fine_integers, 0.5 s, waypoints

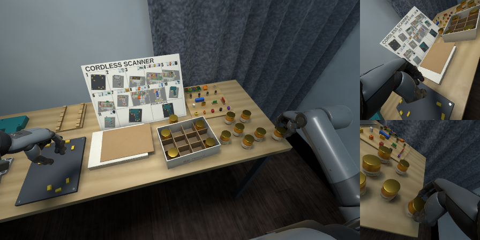R 458 -550 56, 0 0 -100, 98 -20 0, 19, tips 15 22 123, 26 72 124, 6 44 71, -13 40 63. L 466 305 164, -2 1 -100, -87 50 2, 20, tips 16 -29 123, 25 -65 125, 6 -65 125, -13 -40 67. Base. Camera 127 -18 611, 65 -15 -74, -22 -97 0
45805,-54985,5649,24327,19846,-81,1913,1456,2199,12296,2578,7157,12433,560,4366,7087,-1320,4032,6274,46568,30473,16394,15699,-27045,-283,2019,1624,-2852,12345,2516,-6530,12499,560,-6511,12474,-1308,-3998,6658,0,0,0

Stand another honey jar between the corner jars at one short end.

46748,-51049,13337,23288,21002,-70,413,2094,5120,11407,2375,4329,11443,560,4371,6499,-1326,4135,5781,46544,30518,16402,15699,-27045,-277,2009,1631,-2831,12348,2532,-6533,12498,560,-6517,12471,-1311,-3992,6707,6,0,5
